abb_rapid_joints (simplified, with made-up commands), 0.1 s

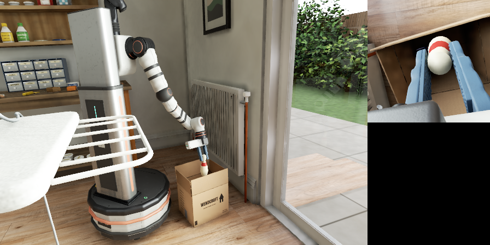R joints -2 20 40 4 -50 121, 185 -447 415, -20 -29 -94, -82 58 0, 26. Torso joints 632. Camera -957 -926 990, 85 45 -28, 45 -89 -6
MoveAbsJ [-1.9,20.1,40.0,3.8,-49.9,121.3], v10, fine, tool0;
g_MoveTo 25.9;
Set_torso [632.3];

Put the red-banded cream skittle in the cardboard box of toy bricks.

MoveAbsJ [-4.0,20.5,44.2,4.4,-52.2,121.7], v200, fine, tool0;
g_MoveTo 0.4;
Set_torso [608.4];
